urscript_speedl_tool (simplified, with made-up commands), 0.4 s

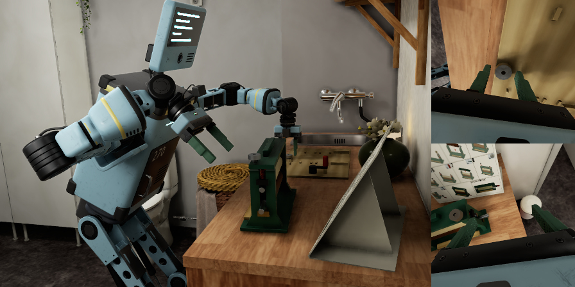R -4 241 1024, 65 71 -26, -38 0 -93, 110. L 295 458 1850, 0 100 0, 94 0 -34, 49. Base. Camera 1381, -1 21 98, 100 6 0

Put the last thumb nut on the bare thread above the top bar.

right: speedl(in_tool([0.000, 0.000, 0.000, 0.00, 0.00, 0.00]), a=5)
right: rq_move(0)
left: speedl(in_tool([0.000, 0.000, 0.026, 0.00, 0.00, 0.00]), a=5)
left: rq_move(141)
set_base([0.000, 0.000, 0.000])
